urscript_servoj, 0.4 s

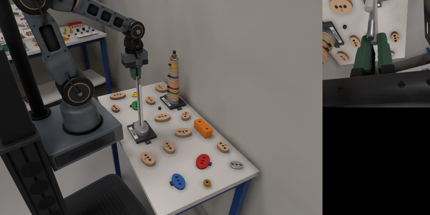R joints 5 -18 139 0 59 -83, 306 -22 289, 0 0 -100, -98 21 0, 9. Torso joints 476. Base. Camera -155 -781 723, 51 65 -56, 79 -62 0
servoj([0.0921, -0.3093, 2.4183, 0.0052, 1.0328, -1.4538])
rq_move(231)
set_torso([0.476])
set_base([0.000, 0.000, 0.0000])

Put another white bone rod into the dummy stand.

servoj([0.0930, -0.2776, 2.4493, 0.0046, 0.9703, -1.4546])
rq_move(239)
set_base([0.000, 0.000, -0.0001])
